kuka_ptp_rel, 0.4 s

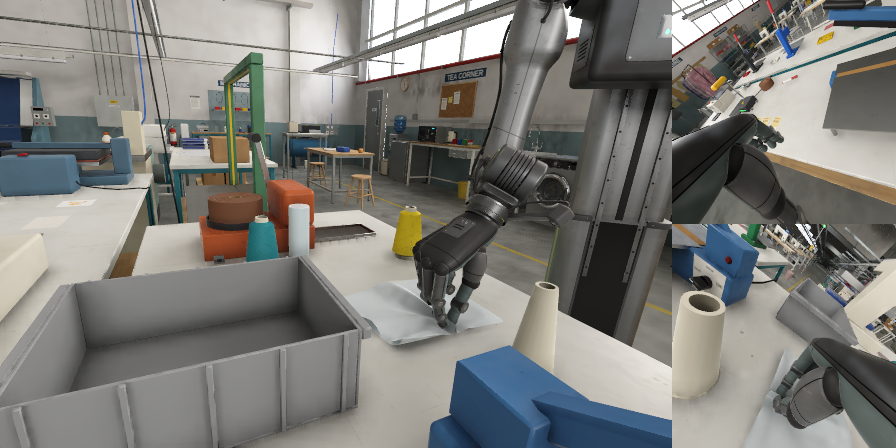R joints -2 7 108 -19 -79 45, 509 -381 19, 1 0 -100, 72 -70 1, 0, tips 19 46 147, 20 63 148, 8 53 75, -12 50 67, -26 49 61. L joints 33 13 97 10 -92 10, 729 266 230, 0 0 -100, -100 0 0, 114, tips 18 13 147, 25 -124 148, 5 -124 149, -15 -125 145, -33 -123 122. Torso joints 933. Camera 1019 -375 303, -90 -34 -28, -37 93 3

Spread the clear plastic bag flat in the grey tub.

R: PTP_REL {A1 0.21, A2 0.50, A3 2.08, A4 0.56, A5 -2.22, A6 -0.55}
R: SET_thumb({thumb_x 0.0, thumb_y 2.0, thumb_z -0.5})
R: SET_index({index_x 0.2, index_y -1.5, index_z -0.5})
R: SET_middle({middle_x 0.1, middle_y 0.9, middle_z -0.8})
